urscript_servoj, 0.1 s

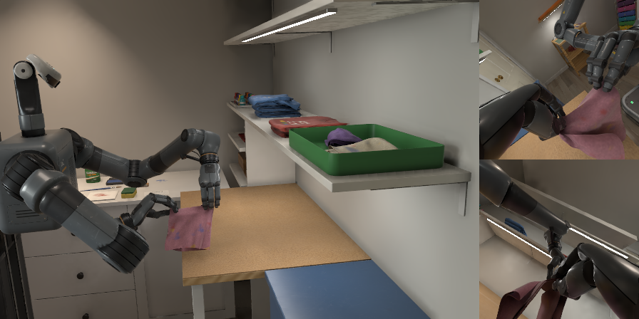R joints 50 34 -102 115 -67 -97 108, 422 60 1001, 92 23 -32, 31 8 95, 0, tips 15 39 124, 24 50 125, 6 52 126, -13 48 121. L joints 45 36 -26 104 84 -92 -36, 539 59 1002, -1 0 -100, 6 100 0, 0, tips 19 -43 122, 25 -58 123, 6 -52 125, -13 -51 121. Torso joints 658. Base. Camera 398 -1322 1463, 18 96 -22, 98 -19 -4
servoj([0.8678, 0.5969, -1.7834, 2.0129, -1.1620, -1.6878, 1.8871]) # right
rq_move(255) # right
set_thumb([0.015, 0.039, 0.124]) # right
set_index([0.024, 0.050, 0.125]) # right
set_middle([0.006, 0.052, 0.126]) # right
set_ring([-0.013, 0.048, 0.121]) # right
servoj([0.7782, 0.6256, -0.4544, 1.8198, 1.4639, -1.6026, -0.6263]) # left
rq_move(255) # left
set_thumb([0.019, -0.043, 0.122]) # left
set_index([0.025, -0.058, 0.123]) # left
set_middle([0.006, -0.052, 0.125]) # left
set_ring([-0.013, -0.051, 0.121]) # left
set_torso([0.658])
set_base([0.000, 0.000, 0.0000])

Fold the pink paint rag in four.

servoj([0.8656, 0.5950, -1.7854, 2.0159, -1.1638, -1.6900, 1.8847]) # right
set_thumb([0.022, 0.070, 0.108]) # right
set_index([0.022, 0.030, 0.115]) # right
set_middle([0.006, 0.039, 0.120]) # right
servoj([0.7809, 0.6251, -0.4536, 1.8158, 1.4615, -1.6007, -0.6293]) # left
set_thumb([0.021, -0.067, 0.110]) # left
set_index([0.024, -0.046, 0.119]) # left
set_middle([0.006, -0.042, 0.120]) # left
